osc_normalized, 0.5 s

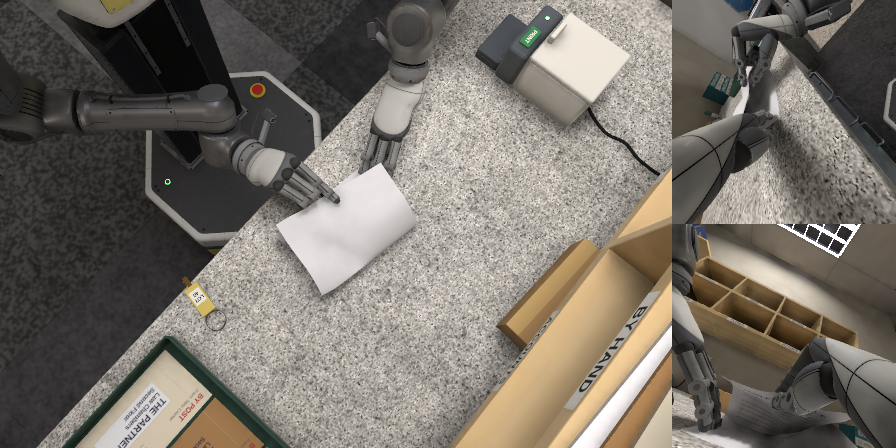R 448 -52 70, 94 17 -30, 31 -9 95, 0, tips 17 40 136, 18 54 135, 7 48 68, -12 47 60. L 454 129 -7, 29 11 -95, -20 98 5, 40, tips 30 -104 101, 29 -155 104, 5 -166 110, -19 -156 105. Camera 623 -233 953, -15 17 -97, 75 66 -1

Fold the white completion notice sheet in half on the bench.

[0.037, 0.072, 0.031, -0.003, 0.001, -0.165, 1.00, 0.000, 0.000, 0.000, 0.000, 0.000, 0.000, 0.000, 0.000, 0.000, 0.000, 0.000, 0.000, 0.000, 0.001, 0.000, 0.000, 0.000, 0.000, 0.27, 0.000, 0.000, 0.000, 0.000, 0.000, 0.000, 0.000, 0.000, 0.000, 0.000, 0.000, 0.000]
